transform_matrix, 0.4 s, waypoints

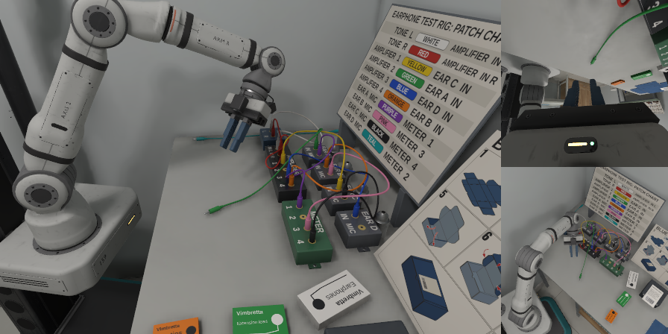R 484 120 927, -34 -60 -73, 88 -48 -1, 20. Camera 640 -533 1281, -14 84 -53, 99 15 -1
matrix: 0.347 0.876 -0.336 0.484 0.640 -0.483 -0.597 0.120 -0.686 -0.008 -0.728 0.927; gripper: 0.020

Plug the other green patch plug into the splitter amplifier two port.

matrix: 0.257 0.914 -0.314 0.505 0.589 -0.405 -0.699 0.109 -0.766 -0.006 -0.643 0.906
